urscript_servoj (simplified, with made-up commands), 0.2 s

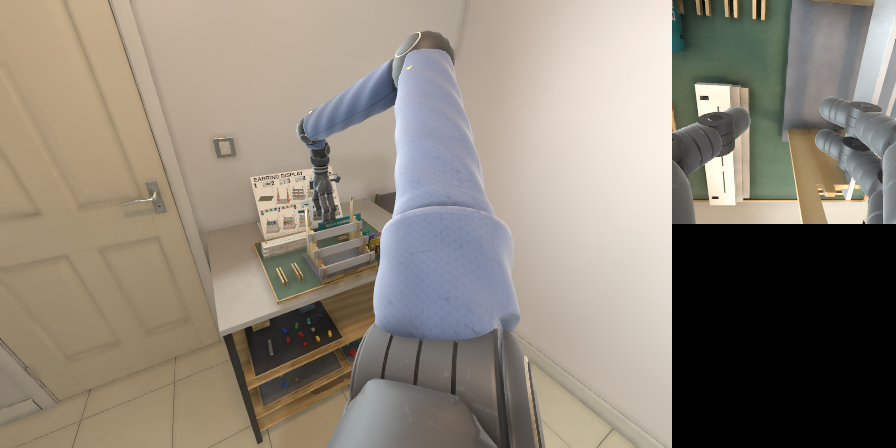R joints -23 124 -12 80 -60 39 -52, 585 -895 176, -5 3 -100, -82 57 6, 57, tips 0 -40 177, 15 39 178, -15 39 178. Torso joints 610. Base. Head -62 28. Camera 97 -91 652, 41 -77 -48, -88 -47 0
servoj([-0.3981, 2.1676, -0.2014, 1.4020, -1.0434, 0.6726, -0.9046])
rq_move(159)
set_thumb([0.000, -0.040, 0.177])
set_index([0.015, 0.039, 0.178])
set_middle([-0.015, 0.039, 0.178])
set_torso([0.610])
set_base([0.000, 0.000, 0.0000])
set_head([-1.0831, 0.4949])

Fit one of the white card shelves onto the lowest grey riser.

servoj([-0.5284, 2.1795, -0.1218, 1.3233, -1.0034, 0.6959, -0.8876])
rq_move(158)
set_thumb([0.000, -0.041, 0.176])
set_base([0.000, 0.000, 0.0003])
set_head([-1.0817, 0.4954])
